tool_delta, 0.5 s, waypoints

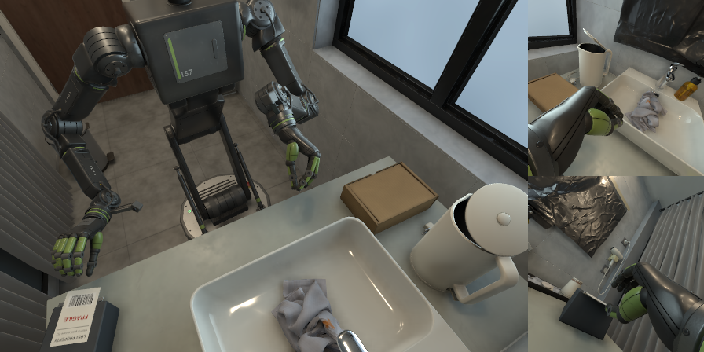R -447 642 247, 11 35 -93, 4 -94 -34, 34, tips 15 23 124, 21 71 125, 4 71 125, -12 72 122, -27 74 109. L 68 509 397, -20 64 -74, -96 0 26, 0, tips 15 -43 124, 21 -54 126, 4 -51 125, -12 -56 121, -27 -54 109. Base. Camera 742, -1 77 64, 100 2 0

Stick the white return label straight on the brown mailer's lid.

R502492537488501499501t500500500i500500500m500500500r500501500l500500500 L500501500500500500501t500497499i499503499m500502500r499501500l500501501 B500501500
